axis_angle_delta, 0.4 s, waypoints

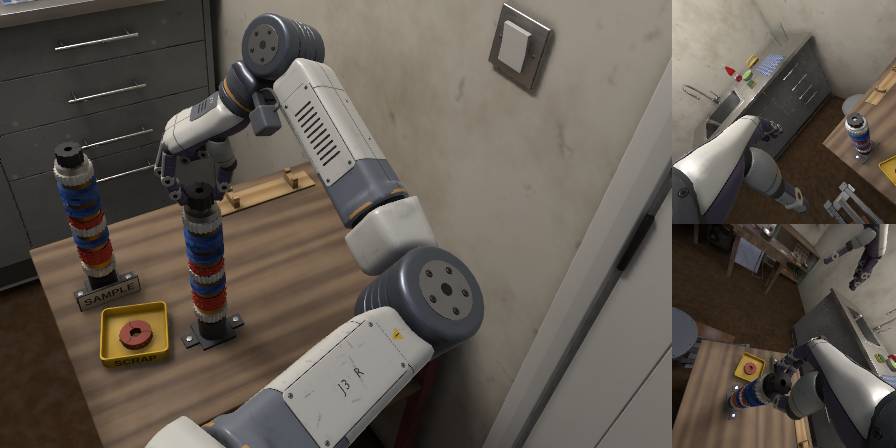R 553 -319 296, 0 0 -100, 19 98 0, 27, tips 14 26 124, 24 68 125, 6 68 125, -10 43 56, -22 42 51. L 625 -8 417, 0 0 -100, -100 0 0, 96, tips 15 12 123, 21 -106 124, 4 -106 125, -13 -107 122, -28 -104 102. Base. Camera -76 -297 828, 69 -23 -68, -25 -97 7

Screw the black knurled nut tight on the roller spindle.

right position: 0.0 0.0 -0.2; rotation: 0.00 0.00 -1.00 6.5; gripper: 1.2; thumb: 0.1 1.6 -0.4; index: -0.1 -0.9 -0.3; middle: 0.1 -0.8 -0.3; ring: 0.0 0.0 0.0; little: 0.1 -0.1 0.0
left position: 0.0 0.0 0.0
base: 0.0 0.0 0.0
